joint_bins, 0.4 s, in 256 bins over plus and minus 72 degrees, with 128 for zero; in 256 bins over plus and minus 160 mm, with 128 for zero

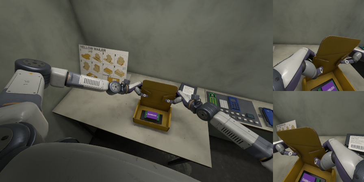R joints 39 46 -66 103 59 -19 62, 528 -42 1017, -9 81 -58, 99 11 0, 4, tips 16 35 121, 19 54 123, 4 54 123, -12 55 122, -27 58 109. L joints 73 52 -113 104 131 8 8, 525 85 1015, -6 -82 -58, -100 7 0, 5, tips 16 -34 122, 21 -54 123, 5 -53 123, -13 -55 122, -28 -57 109. Torso joints 861. Head 18 52. Camera 122 23 1565, 58 19 -79, 31 -95 0

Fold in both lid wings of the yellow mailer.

128 128 128 128 128 128 128 0 127 125 129 128 127 130 129 126 129 128 124 127 128 125 128 128 128 128 128 128 128 128 0 129 125 128 127 131 128 128 131 128 128 132 128 128 131 128 128 128 128
